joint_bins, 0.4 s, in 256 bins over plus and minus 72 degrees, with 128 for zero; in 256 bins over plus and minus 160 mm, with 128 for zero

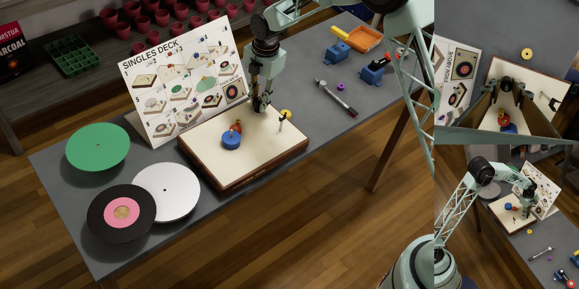R joints -1 38 97 0 44 79, 828 13 101, 0 0 -100, -98 -20 0, 31. Torso joints 159. Camera 0 806 1207, 52 -38 -76, -58 -81 1

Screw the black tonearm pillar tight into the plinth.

128 128 128 128 128 190 37 128
